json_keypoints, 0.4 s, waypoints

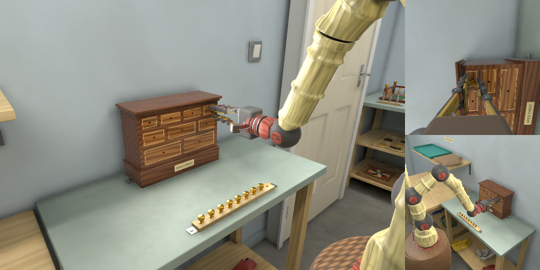R 667 77 209, 96 28 -1, 0 -2 -100, 16. Base. Camera -142 471 462, 86 -36 -35, -39 -92 0
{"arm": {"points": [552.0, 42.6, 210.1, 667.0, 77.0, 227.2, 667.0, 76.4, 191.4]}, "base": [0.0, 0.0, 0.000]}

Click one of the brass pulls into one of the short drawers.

{"arm": {"points": [558.5, 42.5, 206.9, 672.8, 77.4, 224.1, 673.5, 77.7, 196.2]}}
